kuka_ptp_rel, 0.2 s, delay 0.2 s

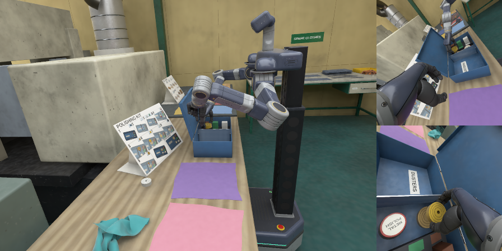R joints 32 80 -105 113 50 -50 43, 394 14 99, 0 1 -100, 61 79 1, 52, tips 15 11 124, 24 78 125, 6 79 125, -10 42 56, -22 41 51. L joints 86 77 -60 78 119 -105 -69, 384 412 269, 6 -17 -98, -32 93 -18, 36, tips 15 -21 124, 24 -72 125, 6 -72 126, -10 -40 66, -22 -39 59. Torso joints 596. Base. Camera 256 1344 603, 18 -92 -35, -98 -17 -8

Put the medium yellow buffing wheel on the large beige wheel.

R: PTP_REL {A1 -0.14, A2 -0.27, A3 -0.16, A4 -0.18, A5 -0.34, A6 0.05, A7 0.09}
R: GRIP(37.4)
L: GRIP(35.7)
